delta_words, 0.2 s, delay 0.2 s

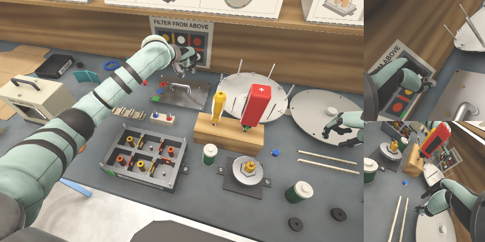R 358 395 224, 0 100 0, -72 0 69, 12, tips 12 22 105, 13 57 106, 6 36 62. L 21 419 559, 22 94 26, -60 34 -72, 4, tips 13 -28 104, 13 -53 105, 6 -38 53. Base. Head 17 46. Camera 1349, -3 80 59, 100 4 0

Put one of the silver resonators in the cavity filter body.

R right 0 tipaway 0 close 1t500500500i500500500m500500500 L left 34 up 26 near 52 tipaway 1 cw 17 tipright 1 close 4t501489497i501511497m500501500 B500500500 E501500
